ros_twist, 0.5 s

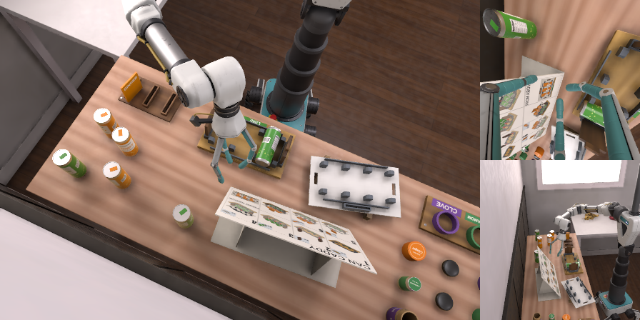R 571 -193 127, 33 18 -93, -89 40 -24, 53, tips 0 -58 199, 17 10 199, -18 10 199. Base. Camera 871 -183 991, -35 1 -94, -18 98 7

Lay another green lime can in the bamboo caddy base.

twist: {linear: {x: 0.060, y: -0.022, z: 0.014}, angular: {x: 0.12, y: 0.01, z: -0.70}}
gripper: {position: 0.053}
thumb: {thumb_x: 0.000, thumb_y: 0.000, thumb_z: 0.000}
index: {index_x: 0.000, index_y: 0.000, index_z: 0.000}
middle: {middle_x: 0.000, middle_y: 0.000, middle_z: 0.000}
cmd_vel: {linear: {x: 0.000, y: 0.000}, angular: {z: 0.000}}
